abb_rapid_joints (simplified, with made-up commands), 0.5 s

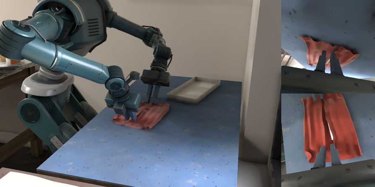R joints 58 92 -88 126 -77 40 -57, 314 -273 24, 15 55 -82, 96 -26 0, 14. L joints 65 20 -87 100 83 -57 -30, 363 -92 23, -15 -57 -81, 97 -24 -1, 13. Torso joints 319. Base. Camera 502 -1342 475, -13 94 -32, 99 15 1
T_ROB_R: MoveAbsJ [57.5,91.5,-88.4,125.7,-76.6,40.1,-56.7], v10, fine, tool0;
T_ROB_R: g_MoveTo 14.1;
T_ROB_L: MoveAbsJ [64.7,20.3,-86.6,99.8,83.2,-56.5,-29.9], v10, fine, tool0;
T_ROB_L: g_MoveTo 12.8;
Set_torso [318.7];
Set_base [0.0,0.0,0.0];

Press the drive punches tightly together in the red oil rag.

T_ROB_R: MoveAbsJ [61.7,99.3,-91.4,136.0,-79.4,40.7,-52.4], v100, fine, tool0;
T_ROB_R: g_MoveTo 34.0;
T_ROB_L: MoveAbsJ [67.3,23.9,-87.7,111.8,80.2,-57.0,-19.9], v150, fine, tool0;
T_ROB_L: g_MoveTo 33.7;
Set_torso [317.5];
Set_base [-0.2,0.0,0.0];
